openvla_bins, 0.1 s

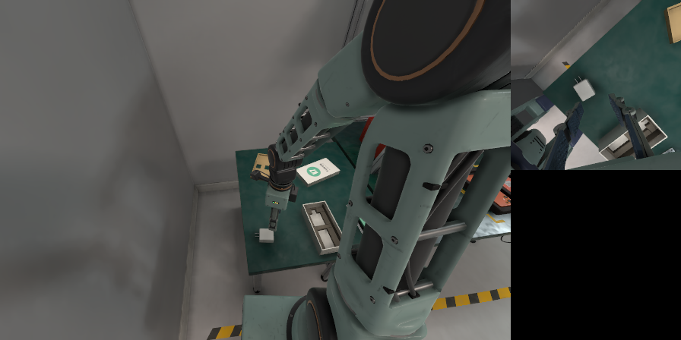R 69 162 656, 0 70 71, 30 -68 67, 60. Base. Camera 690, 0 -70 -72

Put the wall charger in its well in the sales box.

122 136 129 128 117 117 111 128 128 128
